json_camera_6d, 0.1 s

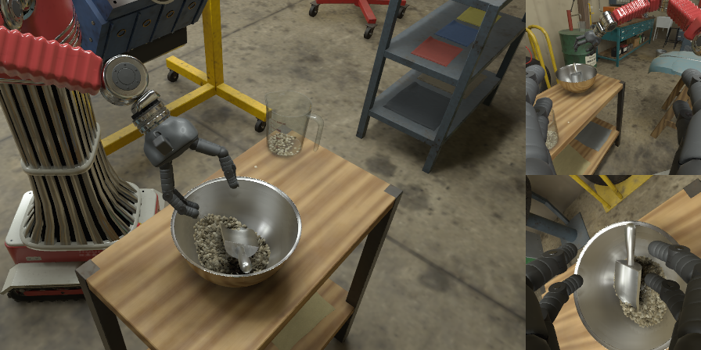R -89 33 802, 58 78 24, -81 59 2, 67, tips 18 -42 146, 18 42 147, -18 42 147, -18 -42 147. L -139 -577 1190, -18 72 -67, -98 -17 9, 126, tips 18 74 147, 18 -74 147, -18 -74 147, -18 74 147. Camera 828, 6 -72 -69
{"right": {"position": [-0.089, 0.033, 0.802], "rotation": [0.125, 0.211, -0.970, -0.806, 0.591, 0.025], "gripper": 0.067, "thumb": [0.018, -0.042, 0.146], "index": [0.018, 0.042, 0.147], "middle": [-0.018, 0.042, 0.147], "ring": [-0.018, -0.042, 0.147]}, "left": {"position": [-0.139, -0.577, 1.190], "rotation": [0.045, -0.674, -0.738, -0.982, -0.166, 0.091], "gripper": 0.126, "thumb": [0.018, 0.074, 0.147], "index": [0.018, -0.074, 0.147], "middle": [-0.018, -0.074, 0.147], "ring": [-0.018, 0.074, 0.147]}}

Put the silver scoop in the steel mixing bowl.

{"right": {"position": [-0.089, 0.032, 0.801], "rotation": [0.126, 0.211, -0.969, -0.807, 0.590, 0.023], "gripper": 0.070, "thumb": [0.018, -0.043, 0.146], "index": [0.018, 0.043, 0.147], "middle": [-0.018, 0.043, 0.147], "ring": [-0.018, -0.043, 0.147]}, "left": {"position": [-0.138, -0.577, 1.191], "rotation": [0.045, -0.674, -0.738, -0.982, -0.165, 0.091], "gripper": 0.126, "thumb": [0.018, 0.074, 0.147], "index": [0.018, -0.074, 0.147], "middle": [-0.018, -0.074, 0.147], "ring": [-0.018, 0.074, 0.147]}}
